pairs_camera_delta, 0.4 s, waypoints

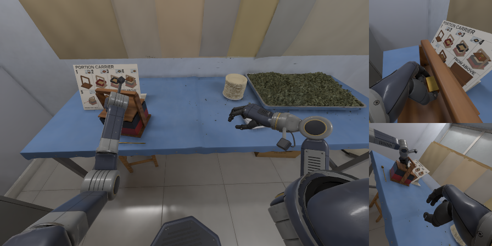R 211 -2 544, -39 31 87, -62 -79 0, 26, tips 15 27 124, 23 67 125, 6 67 125, -10 40 66, -22 39 60. L -356 -101 734, 8 6 99, 99 13 -9, 20, tips 15 -23 124, 14 -71 125, 6 -45 63, -10 -43 56, -22 -41 51. Base. Head -12 47. Camera 1382, 0 -68 -73

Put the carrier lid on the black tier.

R: position x=+0 y=+0 z=+0 rotation rx=+0.0 ry=+0.0 rz=+0.0 grip=+1 thumb thumb_x=+0 thumb_y=-1 thumb_z=+0 index index_x=+0 index_y=+0 index_z=+0 middle middle_x=+0 middle_y=+0 middle_z=+0 ring ring_x=+0 ring_y=+0 ring_z=+0 little little_x=+0 little_y=+0 little_z=+0 | L: position x=+0 y=+5 z=+5 grip=-15 thumb thumb_x=+3 thumb_y=-22 thumb_z=-6 index index_x=+4 index_y=+22 index_z=-6 middle middle_x=+0 middle_y=+0 middle_z=+0 ring ring_x=+0 ring_y=+0 ring_z=+0 little little_x=+1 little_y=+1 little_z=+1 | base forward=+0 left=+0 turn_left=+0.0
